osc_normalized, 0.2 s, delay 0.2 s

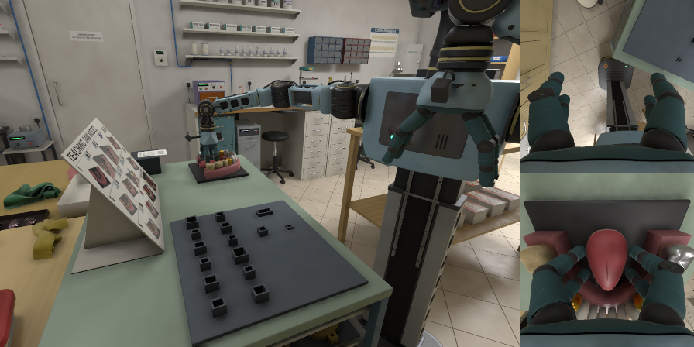R 287 -708 45, 0 0 -100, -35 -94 0, 56, tips 19 -36 131, 19 36 131, -19 35 131, -19 -35 131. L 398 105 280, 0 0 -100, 0 -100 0, 112, tips 19 66 131, 19 -66 131, -19 -66 131, -19 66 131. Base. Camera 868 197 418, -64 -67 -37, -72 69 0

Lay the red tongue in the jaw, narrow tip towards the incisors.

[0.001, 0.002, 0.179, 0.000, 0.000, 0.000, 0.02, 0.000, 0.000, 0.000, 0.000, 0.000, 0.000, 0.000, 0.000, 0.000, 0.000, 0.000, 0.000, 0.000, 0.000, 0.000, 0.000, 0.000, 0.000, -1.00, 0.000, 0.000, 0.000, 0.000, 0.000, 0.000, 0.000, 0.000, 0.000, 0.000, 0.000, 0.000, 0.000, 0.000, 0.000]
